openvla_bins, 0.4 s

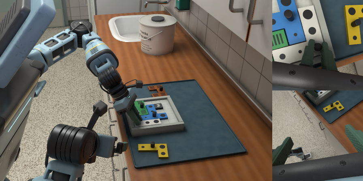R -88 133 791, 19 14 97, 96 17 -21, 110. L 9 118 1196, 51 80 31, -28 50 -82, 15. Base. Camera 785, -1 -85 -52

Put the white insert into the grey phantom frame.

128 128 128 128 128 128 255 128 128 128 128 128 128 72 128 128 128
